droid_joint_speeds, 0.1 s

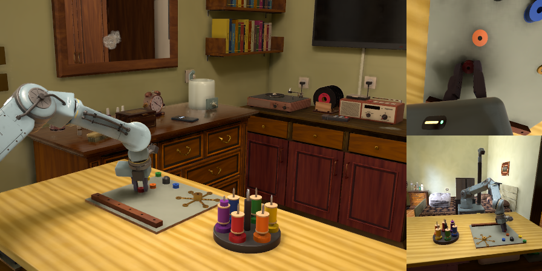R joints -35 65 -42 66 44 58 113, 744 214 26, 29 18 -94, 56 -83 1, 20. Torso joints 528. Base. Camera -86 -806 527, 71 66 -25, 68 -73 1

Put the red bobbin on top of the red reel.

[0.02, -0.10, -0.15, 0.15, 0.09, 0.13, -0.25, 0.79, 0.005, 0.000, 0.000, 0.00]
